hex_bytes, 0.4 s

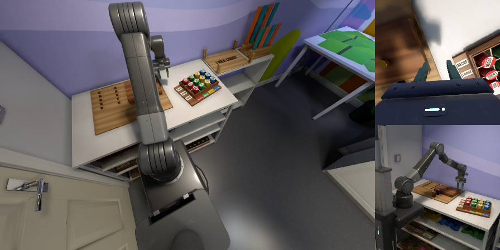R -173 605 776, 1 100 0, 98 -1 21, 46. Base. Camera 720, 0 86 51, 100 0 0

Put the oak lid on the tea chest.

80633E7FC8058036C494D800800800
